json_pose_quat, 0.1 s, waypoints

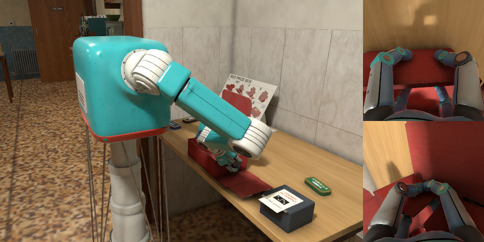R 425 -145 29, 67 4 -74, -53 73 -44, 0, tips 0 -5 121, 6 0 123, 0 8 122, -8 0 122. L 421 74 42, 7 -1 -100, 71 70 5, 41, tips 0 32 124, 33 0 123, 0 -22 124, -23 0 123. Base. Camera -232 -997 607, 41 85 -34, 90 -43 -1
{"right": {"position": [0.425, -0.145, 0.029], "rotation": [0.339, -0.352, 0.865, -0.115], "gripper": 0.000, "thumb": [0.000, -0.005, 0.121], "index": [0.006, 0.000, 0.123], "middle": [0.000, 0.008, 0.122], "ring": [-0.008, 0.000, 0.122]}, "left": {"position": [0.421, 0.074, 0.042], "rotation": [0.036, 0.388, 0.921, 0.010], "gripper": 0.041, "thumb": [0.000, 0.032, 0.124], "index": [0.033, 0.000, 0.123], "middle": [0.000, -0.022, 0.124], "ring": [-0.023, 0.000, 0.123]}, "base": [0.000, 0.000, 0.000]}

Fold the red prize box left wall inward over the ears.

{"right": {"position": [0.424, -0.146, 0.020], "rotation": [0.362, -0.348, 0.856, -0.124], "thumb": [0.000, 0.020, 0.100], "index": [-0.032, 0.000, 0.084], "middle": [0.000, -0.027, 0.088], "ring": [0.027, 0.000, 0.088]}, "left": {"position": [0.429, 0.076, 0.034], "rotation": [0.092, 0.387, 0.917, 0.034], "gripper": 0.000, "thumb": [0.000, 0.007, 0.112], "index": [-0.001, 0.000, 0.107], "middle": [0.000, 0.009, 0.105], "ring": [0.008, 0.000, 0.104]}}
